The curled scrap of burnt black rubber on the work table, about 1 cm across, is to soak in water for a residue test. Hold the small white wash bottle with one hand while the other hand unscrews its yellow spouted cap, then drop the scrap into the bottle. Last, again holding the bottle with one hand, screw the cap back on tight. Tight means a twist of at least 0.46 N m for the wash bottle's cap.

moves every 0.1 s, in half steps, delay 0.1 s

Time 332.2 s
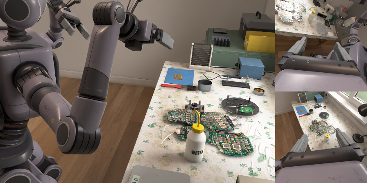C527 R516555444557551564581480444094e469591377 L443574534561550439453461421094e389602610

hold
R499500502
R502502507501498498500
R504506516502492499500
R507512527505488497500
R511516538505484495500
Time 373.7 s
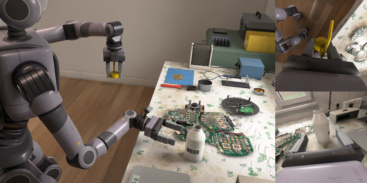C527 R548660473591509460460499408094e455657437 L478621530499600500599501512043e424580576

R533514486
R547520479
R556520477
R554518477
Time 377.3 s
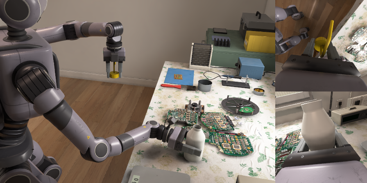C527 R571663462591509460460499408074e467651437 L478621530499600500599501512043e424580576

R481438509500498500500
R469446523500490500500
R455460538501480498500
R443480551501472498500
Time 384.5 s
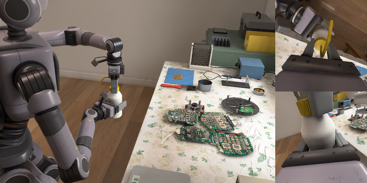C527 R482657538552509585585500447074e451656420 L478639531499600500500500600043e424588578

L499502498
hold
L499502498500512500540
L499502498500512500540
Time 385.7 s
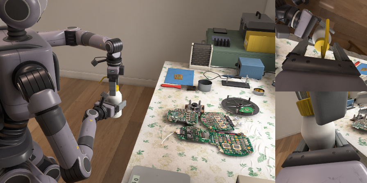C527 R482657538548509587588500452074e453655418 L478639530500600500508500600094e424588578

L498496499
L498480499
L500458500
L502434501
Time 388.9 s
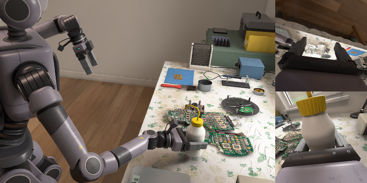C527 R572661467598509517517500401074e464646410 L454613533538592496508501600094e404579600

R501520502
R500516500
R500514500
hold
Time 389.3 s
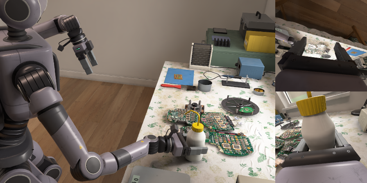C527 R572666467598509517517500401074e464647412 L454613533538592496508501600094e404579600

R498504499499500502500
hold
hold
R500504500500500500520
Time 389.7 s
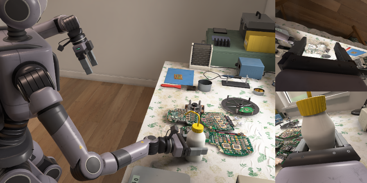C527 R572666467598509517517499401074e464647412 L454613533538592496508501600094e404579600

hold
hold
hold
hold
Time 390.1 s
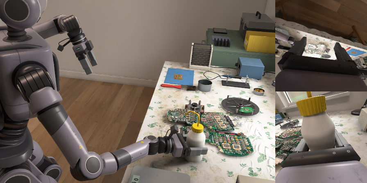C527 R572666467598509517517499401074e464647412 L453613533538592496508501600094e404579600

R500500500
R496498499
R482496497
R467494493
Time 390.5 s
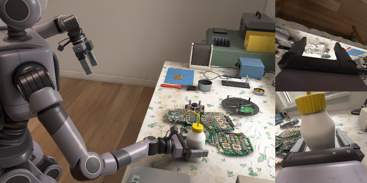C527 R572666467598509517517500401094e464647412 L454613533538592496508501600094e404579600

R449492491
R437490488
R433488489
R433482489
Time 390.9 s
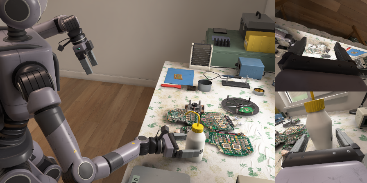C527 R559665465598509517517499401094e456647402 L454613533538592496508501600094e404579600

R429472488
R429460486
R435454487
R445456490
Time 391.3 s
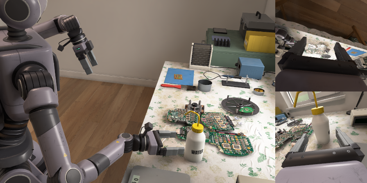C527 R546659462598509517517499401094e450644394 L454613533538592496508501600094e404579600

R459466491500502500500
R474478495
R488488499
hold
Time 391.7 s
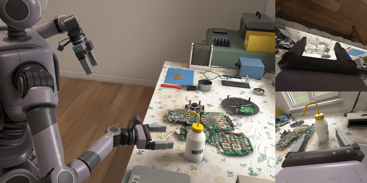C527 R536651461598510516516499401094e447641389 L454613533538592496508501600094e404579600

hold
hold
hold
R500500500
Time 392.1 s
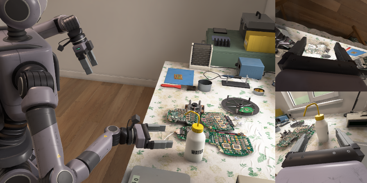C527 R535651461598509516516499401094e447641388 L454613533538592496508501600094e404579600

hold
hold
hold
hold
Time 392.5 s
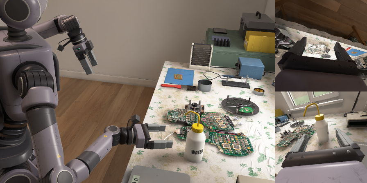C527 R535651461598509516516500401094e447641388 L454613533538592496508501600094e404579600

hold
hold
hold
hold
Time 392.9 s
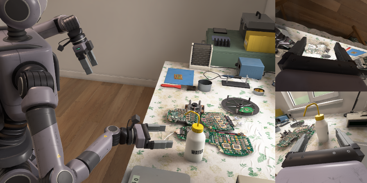C527 R535651461598509516516500401094e447641388 L454613533538592496508501600094e404579600

hold
hold
hold
hold
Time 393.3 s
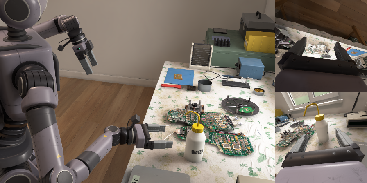C527 R535651461598509516516500401094e447641388 L454613533538592496508501600094e404579600

done
